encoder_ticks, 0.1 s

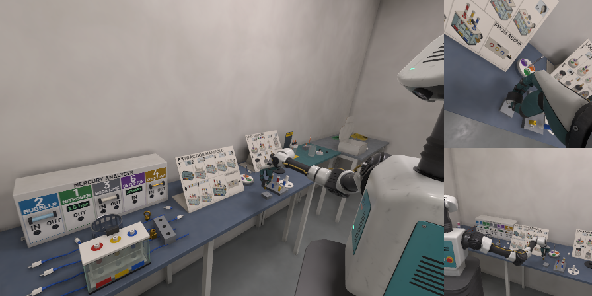R joints 15 57 69 50 -58 7, 439 -667 116, -5 1 -100, 91 -41 -5, 15, tips 15 31 124, 24 60 126, 7 62 125, -10 42 56, -22 41 51. Torso joints 441. Base. Camera 157 429 685, 45 -83 -33, -86 -50 7
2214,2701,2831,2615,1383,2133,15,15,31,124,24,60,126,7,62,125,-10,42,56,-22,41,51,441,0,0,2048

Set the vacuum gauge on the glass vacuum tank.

2241,2666,2909,2531,1271,2232,0,18,54,116,22,48,122,6,52,121,-11,42,56,-21,41,52,441,0,0,2048
